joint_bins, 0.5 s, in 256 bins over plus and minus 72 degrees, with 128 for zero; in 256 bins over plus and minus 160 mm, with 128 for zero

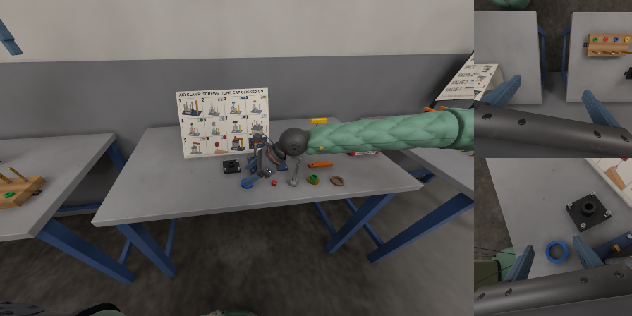R joints 101 45 -110 131 -88 36 -6, 564 13 59, 1 64 -77, 100 -3 0, 69. L joints 12 121 3 100 123 -99 10, 546 655 448, 0 0 -100, 0 100 0, 110. Torso joints 568. Base. Camera 144 12 496, 76 8 -65, 10 -99 0

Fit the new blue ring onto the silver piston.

126 128 127 127 125 127 128 161 128 128 128 128 128 128 128 255 128 128 128 128
